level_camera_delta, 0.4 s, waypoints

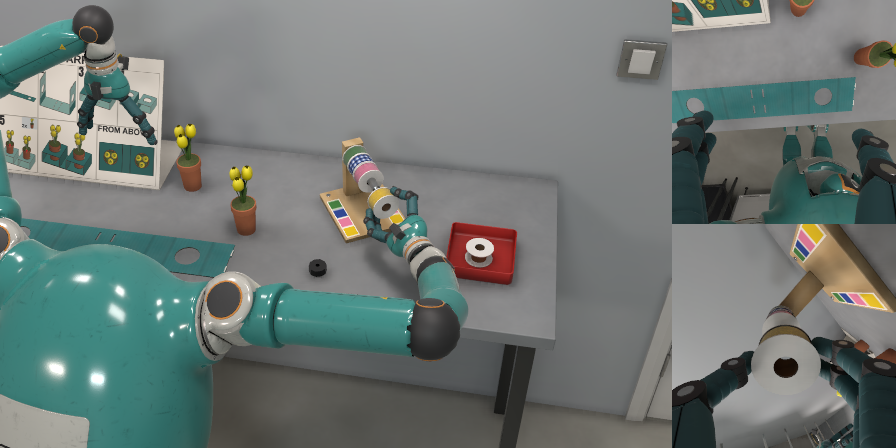R 76 1147 1354, -36 3 93, -65 71 -28, 49, tips 0 -33 145, 12 33 147, -12 33 147. L -457 983 1398, 0 100 0, 95 0 -32, 126, tips 0 75 145, 12 -74 147, -12 -74 147. Base. Camera 1272, -1 66 75, 100 2 0

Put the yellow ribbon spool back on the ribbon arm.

R503499505504501501486t500516496i500488498m500488498 L500500500 B500501500
